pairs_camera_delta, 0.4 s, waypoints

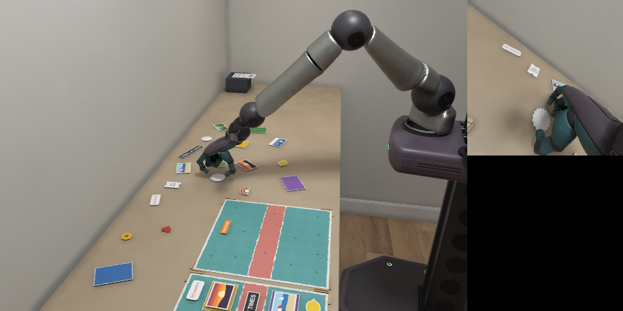R -53 60 1319, 2 90 44, -95 -12 29, 36, tips 15 12 111, 15 82 112, 6 44 74, -10 40 66, -21 39 60. Base. Camera 1439, -2 -90 -45

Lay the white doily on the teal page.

position x=+1 y=+17 z=+9 rotation rx=+0.0 ry=-0.3 rz=-0.2 grip=-5 thumb thumb_x=+0 thumb_y=+4 thumb_z=+0 index index_x=+0 index_y=-4 index_z=+0 middle middle_x=+0 middle_y=+0 middle_z=-1 ring ring_x=-1 ring_y=+0 ring_z=+0 little little_x=+0 little_y=+0 little_z=+0
